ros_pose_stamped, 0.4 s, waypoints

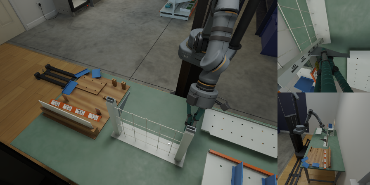R 581 230 147, 41 11 -91, -62 -69 -36, 7. Base. Camera 958 289 768, -49 -44 -75, -64 76 -3
pose: {position: {x: 0.5811, y: 0.2302, z: 0.1467}, orientation: {x: -0.904, y: 0.369, z: -0.172, w: 0.129}}
gripper: {position: 0.0068}
base: {forward: 0.0000, left: 0.0000, turn_left: 0.000}

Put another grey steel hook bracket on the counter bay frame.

pose: {position: {x: 0.5811, y: 0.2303, z: 0.1466}, orientation: {x: -0.904, y: 0.369, z: -0.172, w: 0.129}}
gripper: {position: 0.0252}
base: {forward: 0.0000, left: -0.0001, turn_left: 0.000}
